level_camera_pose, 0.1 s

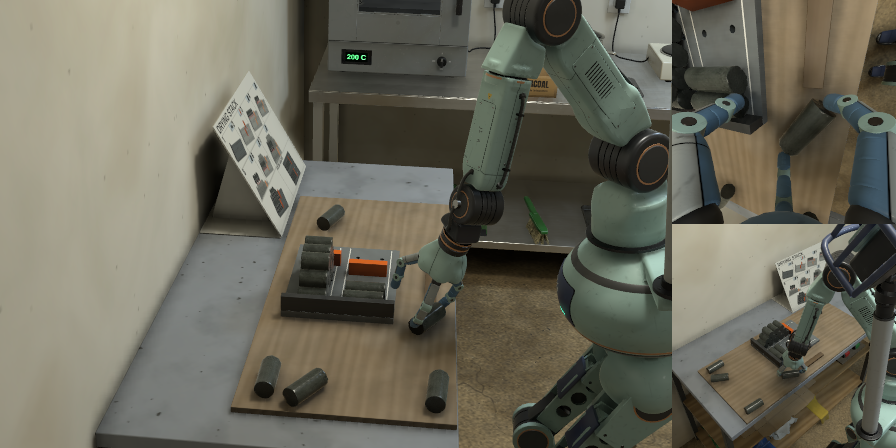R 177 935 1555, -34 92 19, 72 39 -57, 98, tips 0 -57 147, 49 29 147, -49 28 147. Base. Camera 993, 1 44 90, 100 -2 0
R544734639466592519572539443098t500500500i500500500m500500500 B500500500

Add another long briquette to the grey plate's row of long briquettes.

R544735639466592519572539443077t500508500i490494500m511494500
